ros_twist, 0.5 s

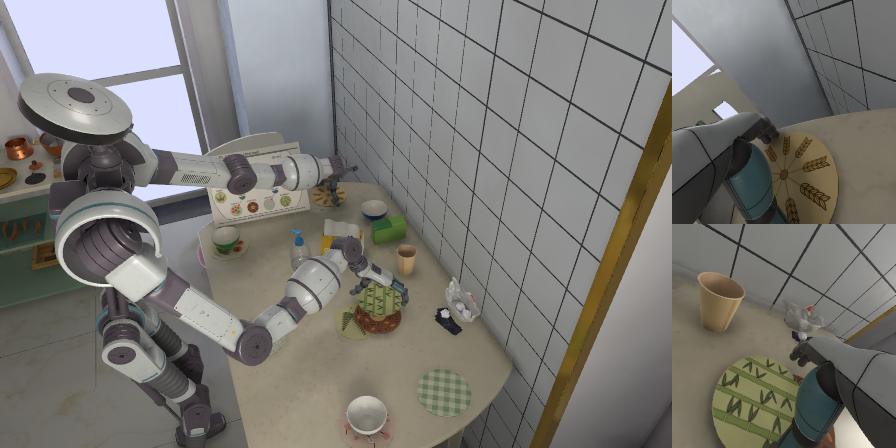R 758 -130 42, -5 -1 -100, 85 -52 -3, 119, tips 22 -33 141, 30 149 141, 6 148 143. L 817 565 8, -1 1 -100, 11 -99 -1, 119, tips 22 31 142, 29 -145 143, 6 -145 144. Base. Camera 228 -1295 1441, 24 73 -64, 94 -35 -4

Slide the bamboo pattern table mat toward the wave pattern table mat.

right_twist: {linear: {x: 0.014, y: 0.019, z: -0.063}, angular: {x: -0.03, y: 0.02, z: 0.01}}
right_gripper: {position: 0.119}
right_thumb: {thumb_x: 0.000, thumb_y: 0.018, thumb_z: 0.008}
right_index: {index_x: 0.000, index_y: -0.016, index_z: 0.007}
right_middle: {middle_x: 0.000, middle_y: -0.011, middle_z: 0.003}
left_twist: {linear: {x: 0.000, y: 0.000, z: 0.000}, angular: {x: 0.00, y: 0.00, z: 0.00}}
left_gripper: {position: 0.119}
left_thumb: {thumb_x: 0.000, thumb_y: 0.000, thumb_z: 0.000}
left_index: {index_x: 0.000, index_y: 0.000, index_z: 0.000}
left_middle: {middle_x: -0.002, middle_y: 0.002, middle_z: -0.001}
cmd_vel: {linear: {x: 0.000, y: 0.000}, angular: {z: 0.000}}
